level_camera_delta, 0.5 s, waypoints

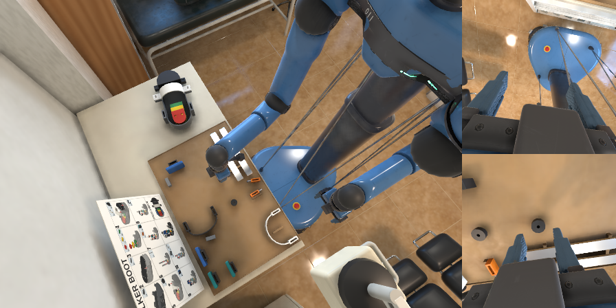R -56 1047 290, -1 100 0, -50 -1 86, 44. L 353 1017 148, 0 100 0, -50 0 87, 94. Base. Camera 1121, -1 94 34, 100 1 0

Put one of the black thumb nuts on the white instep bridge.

R500551499499500499500 B500500500
